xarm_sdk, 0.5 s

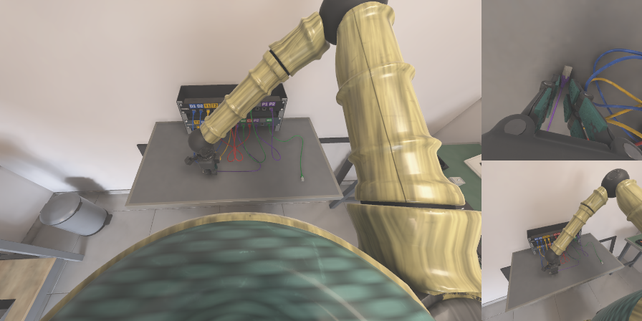R 554 109 25, 16 0 -99, 99 -5 16, 19. Base. Head -3 54. Camera 124 -4 675, 59 -3 -81, -5 -100 0
arm.set_servo_cartesian([554.4, 109.2, 24.8, 170.9, -0.3, 87.3])
arm.set_gripper_position(148)
base.move(0.0, 0.0, 0.0)
head.move(-2.8, 53.9)

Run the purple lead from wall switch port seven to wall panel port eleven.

arm.set_servo_cartesian([555.0, 109.9, 18.7, 170.3, -0.4, 88.2])
arm.set_gripper_position(1)
